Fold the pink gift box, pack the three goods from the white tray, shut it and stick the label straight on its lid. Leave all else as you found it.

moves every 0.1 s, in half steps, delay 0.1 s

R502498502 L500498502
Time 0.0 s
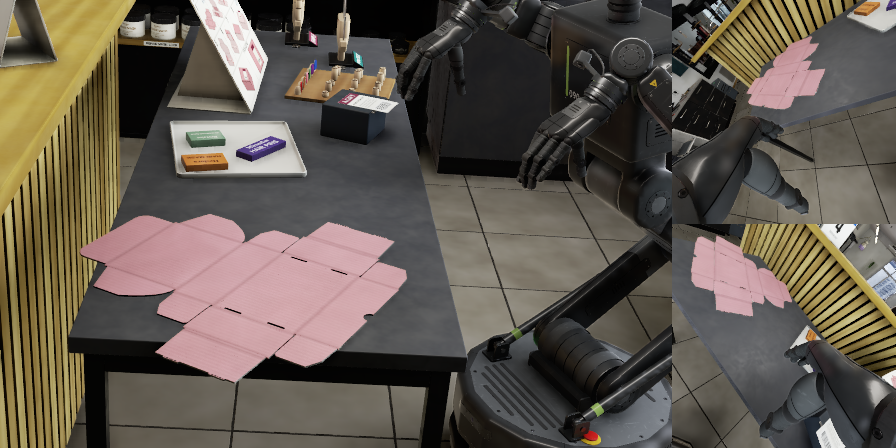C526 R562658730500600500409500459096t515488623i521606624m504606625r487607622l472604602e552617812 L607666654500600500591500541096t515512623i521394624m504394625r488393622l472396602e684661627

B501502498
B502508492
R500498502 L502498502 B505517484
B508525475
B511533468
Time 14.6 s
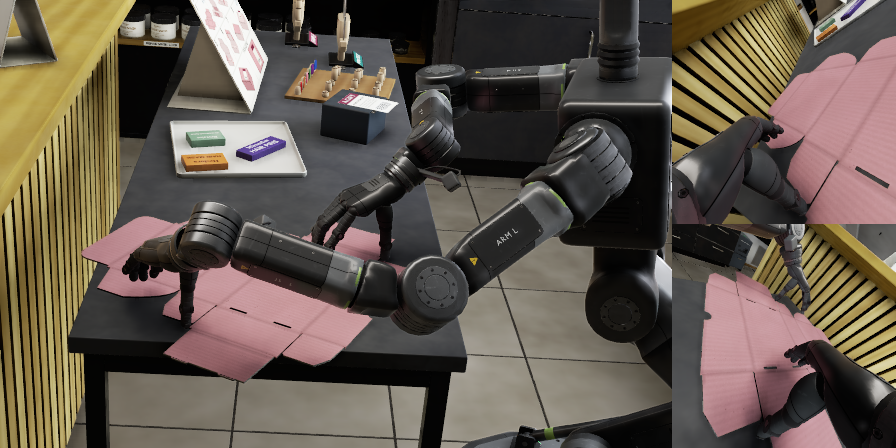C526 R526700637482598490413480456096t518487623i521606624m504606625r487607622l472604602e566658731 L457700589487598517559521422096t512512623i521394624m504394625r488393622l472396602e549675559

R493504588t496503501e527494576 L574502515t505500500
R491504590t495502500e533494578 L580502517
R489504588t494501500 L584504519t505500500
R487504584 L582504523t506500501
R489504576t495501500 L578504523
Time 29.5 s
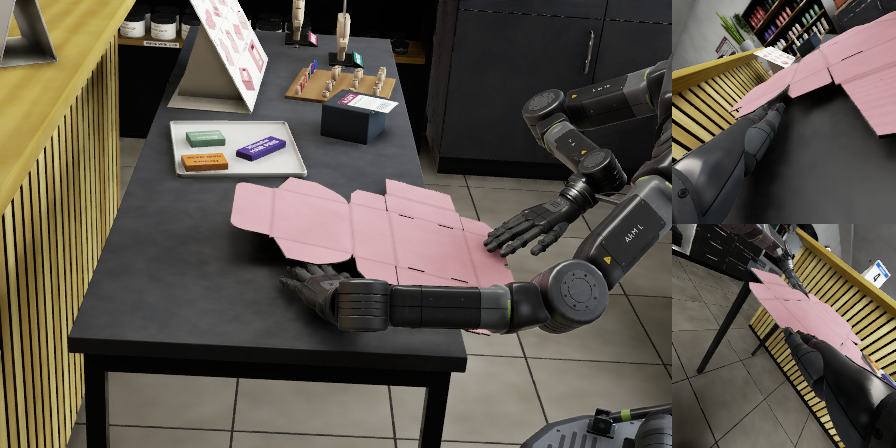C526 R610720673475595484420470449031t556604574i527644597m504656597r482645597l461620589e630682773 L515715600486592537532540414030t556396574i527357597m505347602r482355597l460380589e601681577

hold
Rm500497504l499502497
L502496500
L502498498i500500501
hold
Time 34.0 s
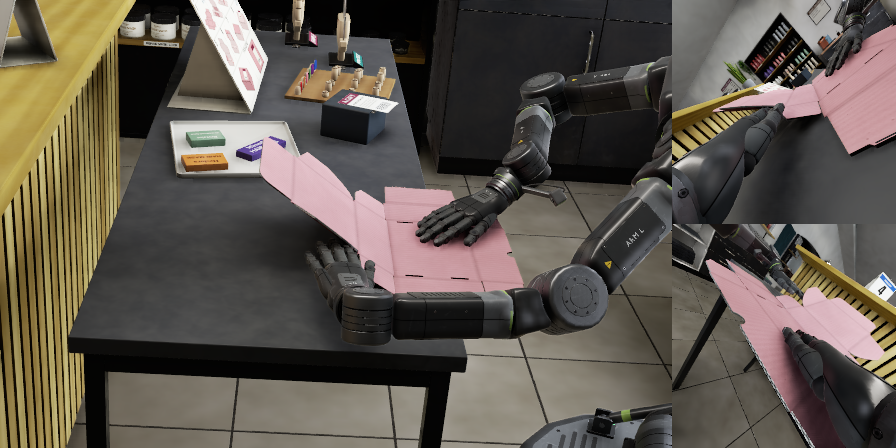C526 R576718672471593476430463439032t556603575i527645596m504655600r482645597l460622586e627673775 L522708605482582554507556418030t555396574i523357598m505346602r482355597l461379588e601683578

R510534506t499501499i500491510 L544448514488528526500i506497496
Ri500490510m500485514r500488512l500501498 L546458512484524528500i506497496e532496466
Ri500490510r501487512 L544464512482522528500i506497497l500501500
Rm500484515 L536474512480516530500i506498498
R510534506510502484500i500491508m501484515r501488512l500501499 L526480512482514534500l499498497
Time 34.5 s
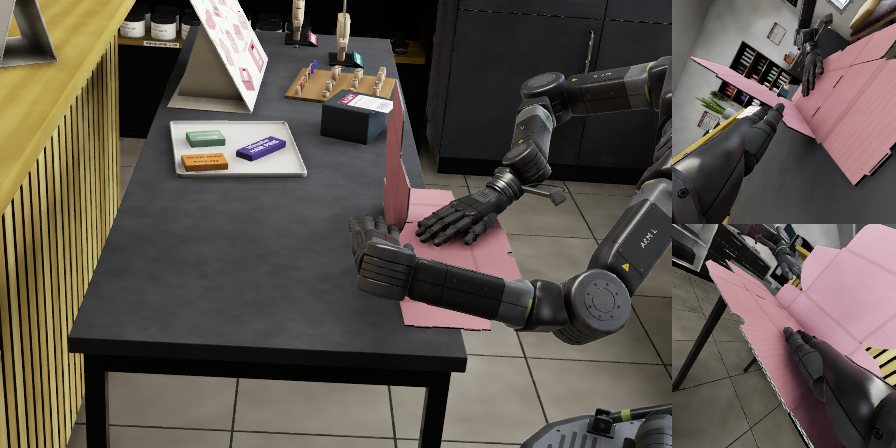C526 R576718672471593476430462439030t555604574i527644596m504654601r482645597l460622586e627673775 L532697607474584549477544413031t555396574i527355595m505346602r482355597l461380589e607682572

Ri500490509r501488512 L518484510484512534500l499496495
Ri500489510 L516488512484512534500i503501500
Rm501483515l499502498 L516490512480510532500i502501501
Ri500489511 L516492514476508530500
Ri500488511m501483515 L512496518470506524500i500501502
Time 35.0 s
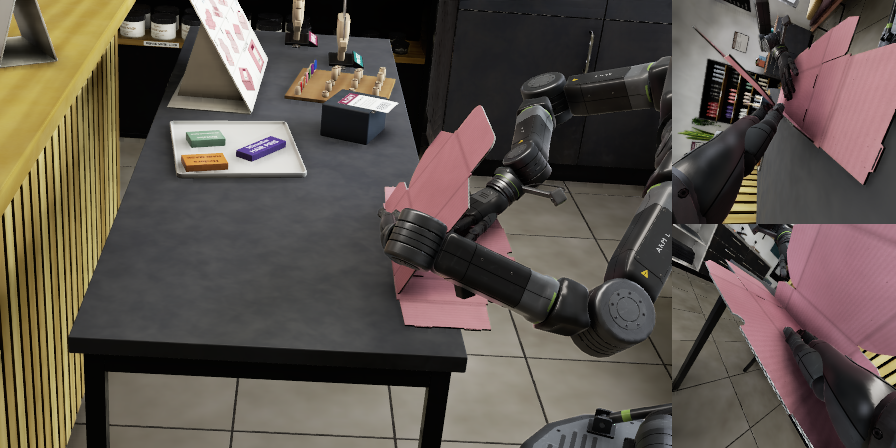C526 R576718672471593476430462439029t555604574i527643596m504654601r482644598l460624585e627673775 L536693609455580540459521411032t555396574i531353592m505346602r482355597l461380589e615683567

Ri500490510m501483515 L508500522466504518500i499503504
Ri500489511m501483516 L508496518462502510500i500502503
Ri500490510r501489510 L508494516460500504500i500502503
Ri500489511 L508492516460496500500i500502502
L508494516460494498500i500503503
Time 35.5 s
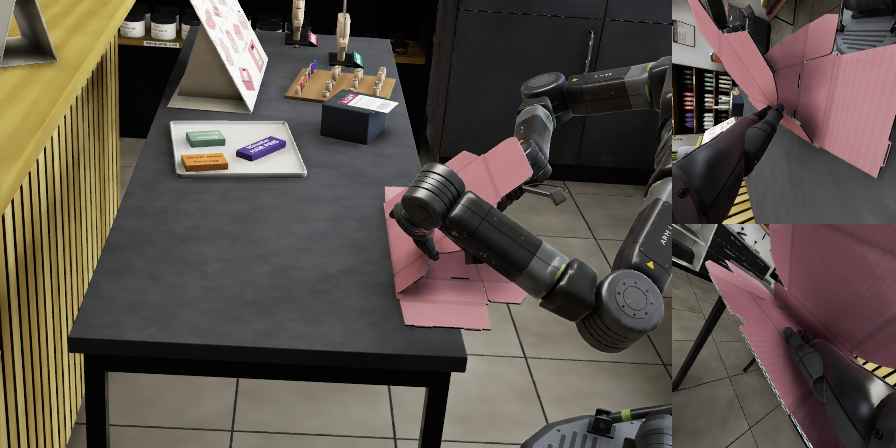C526 R576718672471593476430462439029t555604574i527643597m504654602r482644598l460623585e627673775 L538692612447583516455488411031t555396574i528355595m505346602r482355597l461380588e616678563

Ri500490510r502490510 L508500518460494498500i500503503
L506508520458494500500i501503503
R508536506i501490510m502483515 L504526522462494502500
L500536520466496504500i501504504
Rr502491509 L500542518474496504500i502504505
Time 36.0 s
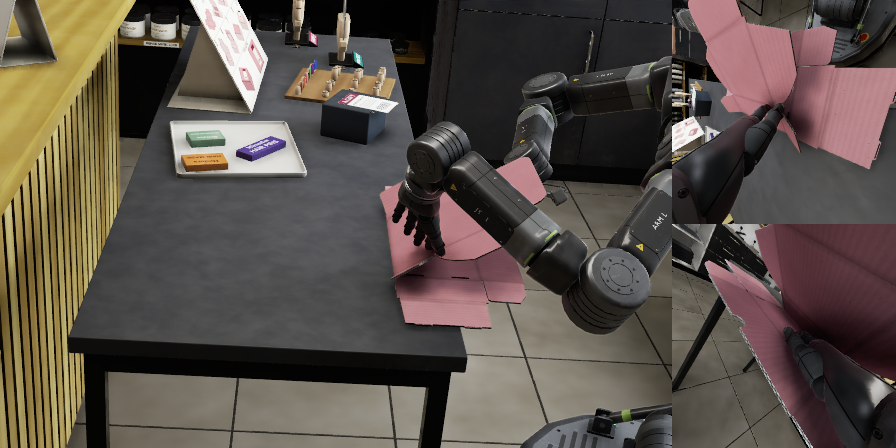C526 R577717673470592476430462440029t555604574i526643598m504653602r482644599l460623585e628673775 L540690613449586491457465417032t555396574i524353592m505346602r482355597l461379588e609671564

R506536502
R494502502500500500500i502491509r503492508 L494502504500500500500i505505506
Rm503484514 Li505506507
R498506504i501493507m502487512r503493506 Li509506507
Ri499494505r501495504 Li506506507
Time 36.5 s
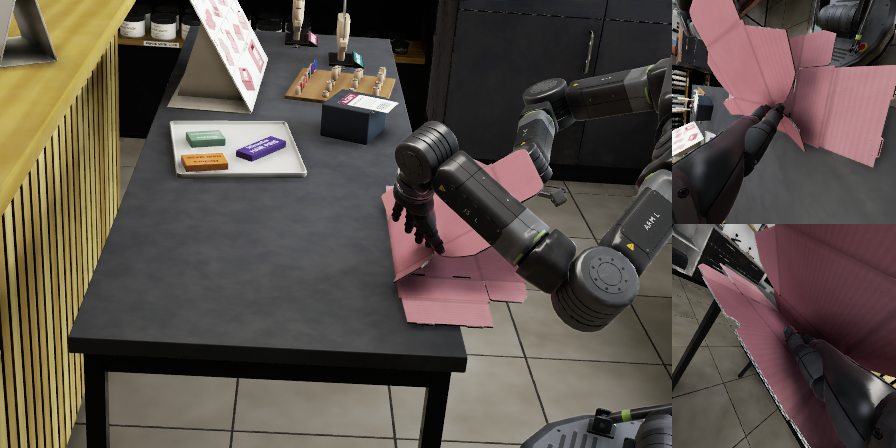C526 R575716673467590473431457441023t555604574i529637604m507647609r484638605l460623585e630677776 L540690614453588495452469418031t555396574i526354593m505346602r482355597l461379588e607671566

Ri498496503m499491508r500497503
Ri498497502m499491508r499498502 L498508498i504507508
R504520504i497499501m498492507r499500500 L498516498
R504524504i497499500m498493506r499501499 L498522498i505508509
R502528504i498500500m499493505r499501499 L498528498i505509510
